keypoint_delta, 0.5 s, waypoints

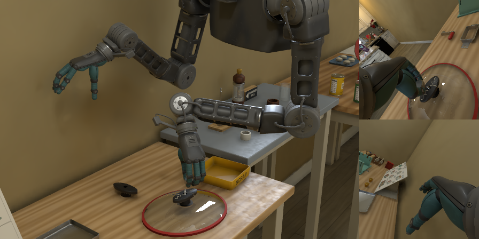R -310 477 1431, -30 94 -16, -81 -34 -48, 96, tips 15 -12 123, 21 106 124, 4 106 125, -13 107 122. L 23 712 1315, -1 100 0, -33 -1 94, 17, tips 15 -30 124, 21 -63 125, 4 -61 125, -13 -58 121. Base. Camera 1622, 0 37 93, 100 0 0

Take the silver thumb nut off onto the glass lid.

R501500500 L609532517525499485476499518t501482494i499511497m501506498r500500500 B500500500
